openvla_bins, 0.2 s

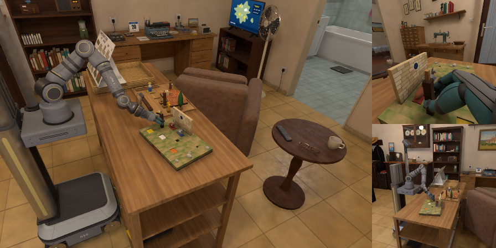R -132 -18 1201, 58 30 76, 63 43 -65, 12, tips 13 28 105, 18 52 105, 4 53 106. Base. Camera 752, 4 -82 -58

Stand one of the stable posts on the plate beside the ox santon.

128 128 128 128 128 128 32 127 124 129 128 131 129 128 130 129 128 128 128
